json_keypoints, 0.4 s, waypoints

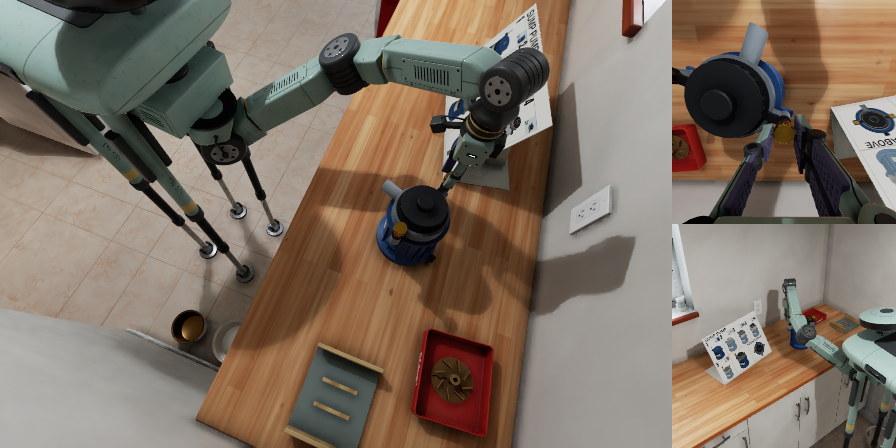R 782 103 220, 0 -1 -100, -11 99 -1, 26. Base. Camera 725 -351 798, -17 37 -91, 89 46 2
{"arm": {"points": [782.3, 103.3, 339.7, 785.0, 79.9, 219.8, 779.8, 125.1, 219.5]}, "base": [0.0, 0.0, 0.000]}

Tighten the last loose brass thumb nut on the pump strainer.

{"arm": {"points": [781.9, 103.8, 339.5, 788.9, 73.8, 219.6, 774.6, 132.6, 219.3]}, "base": [0.1, -0.1, 0.000]}
